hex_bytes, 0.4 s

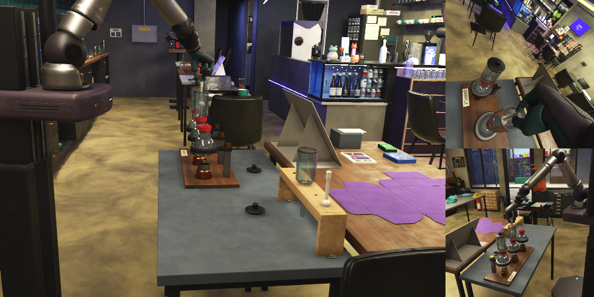R -82 187 1723, 2 100 -2, 63 0 78, 1, tips 16 35 124, 16 58 125, 6 44 65, -10 42 58, -22 41 52. Base. Camera 544, 1 26 97, 100 -3 0

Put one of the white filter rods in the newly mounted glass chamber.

80C7FF8FE800800800FE7800800800800800800800800800800800800800800800800800800
